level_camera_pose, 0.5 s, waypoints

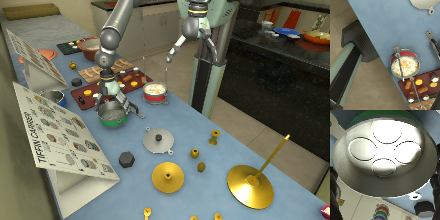R -237 531 595, -1 98 -18, 100 1 -4, 126, tips 0 -75 145, 23 72 147, 0 75 146, -23 71 147. L 104 275 595, 0 100 1, -98 0 -18, 126, tips 0 86 139, 23 -84 140, 0 -84 140, -23 -84 140. Base. Camera 1456, 1 67 75, 100 -2 0
R441633399499598482600501496126t500500500i500500500m500500500r500500500 L526569399500600501402500482126t500500500i500500500m500500500r500500500 B500500500

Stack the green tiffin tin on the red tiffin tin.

R447610406500598483600500499117t500513505i500493502m500488504r500493502 L526569399500600500402500482126t500500499i500499500
